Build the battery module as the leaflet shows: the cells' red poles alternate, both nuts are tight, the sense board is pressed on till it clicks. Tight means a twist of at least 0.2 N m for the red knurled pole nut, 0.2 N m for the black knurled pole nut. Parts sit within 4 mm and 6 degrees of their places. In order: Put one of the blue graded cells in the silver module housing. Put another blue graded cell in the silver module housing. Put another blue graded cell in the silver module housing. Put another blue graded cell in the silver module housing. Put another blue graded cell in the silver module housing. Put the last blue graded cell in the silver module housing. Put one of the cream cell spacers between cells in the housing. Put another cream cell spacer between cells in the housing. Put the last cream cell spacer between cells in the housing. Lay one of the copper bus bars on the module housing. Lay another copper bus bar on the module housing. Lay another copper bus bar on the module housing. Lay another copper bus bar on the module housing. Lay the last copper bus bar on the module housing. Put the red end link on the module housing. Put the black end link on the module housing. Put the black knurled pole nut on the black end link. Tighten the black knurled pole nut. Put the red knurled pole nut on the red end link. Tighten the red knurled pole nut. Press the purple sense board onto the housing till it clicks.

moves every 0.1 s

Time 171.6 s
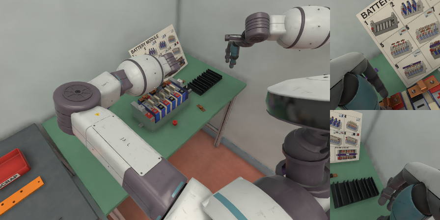C549 R581637444500600500507500600021t521537654i534579655m509579655e693584399 L484679443500600501575501434009t521463653i524421655m509445579e440596332

Lm500500505
L500497500m500500506
L500487500m500500505
L499475499500501500500t501501500m500503506
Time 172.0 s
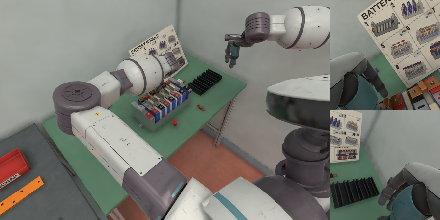C549 R581637444500600500507500600021t521537654i534579655m509579655e693584399 L484678443500600501575501434010t521463653i524421655m509445585e440595332

L496462492500505500500m500502506e492479486
L492457482499510500500i499499500e484474474
L484464469500517500500m500499502e471480456
L479482457499524500500m500499502e461495441
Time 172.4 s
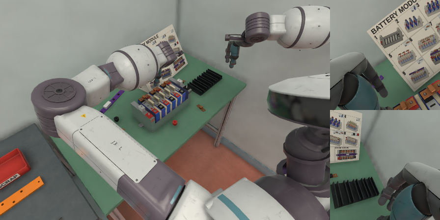C549 R581637445500600500507500600021t521537654i534579655m509579655e693584399 L481662436499600501565501424010t521464653i523420655m509447590e434587321

L474496451499528500500m500499502e458505432
L473505450500529499500m500499502e461509428
L473511450500529499500e466512427
L474511450499530499500e472512428
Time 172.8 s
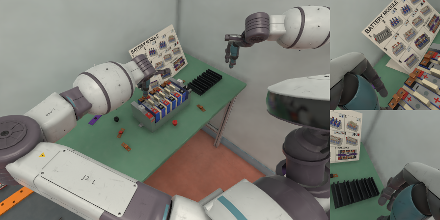C549 R580637444500600500507500600021t521537654i534579655m509579655e693584399 L471662416499600501530502405011t521464653i523420655m509446593e418589293

L475511449499530499500e479513431
L475511450499529499500e484513434
L475512451499529499500e488514437
L475514452499528499500e492515442
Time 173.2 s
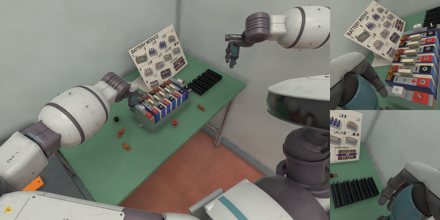C549 R581637444500600500507500600021t521537654i534579655m509579655e693584399 L461667396499600501489501401011t521464653i523420655m509446593e411594266

L476520454499527499500e496516451
L477526456498526499500
R500500501 L480535461498523499500
L483545467498519499500
